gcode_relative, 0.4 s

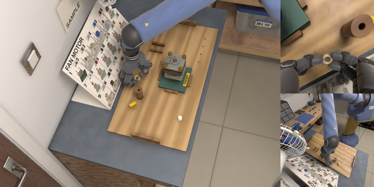R 686 -804 20, 0 0 -100, 97 24 0, 16, tips 0 -22 158, 15 17 160, -15 17 160. Base. Camera 863 11 1330, -11 -49 -87, -92 37 -10

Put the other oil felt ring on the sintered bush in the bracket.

G91 G1 X-32.0 Y13.9 Z59.4 A0.0 B-0.2 C7.5 S0.7
